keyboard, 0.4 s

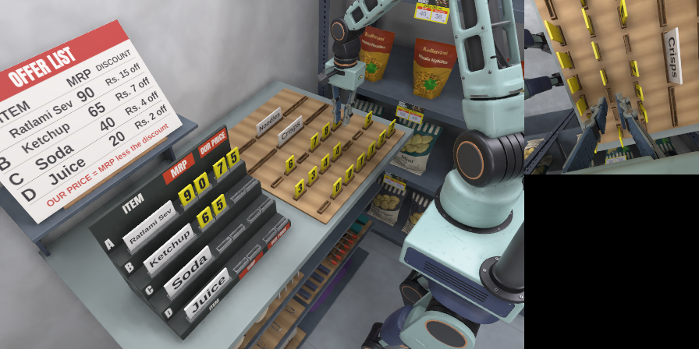R 176 707 934, 0 100 -1, -76 1 64, 20. Base. Camera 847, -7 70 71, 100 10 0

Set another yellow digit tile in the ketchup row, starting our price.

> d66 f22 w66
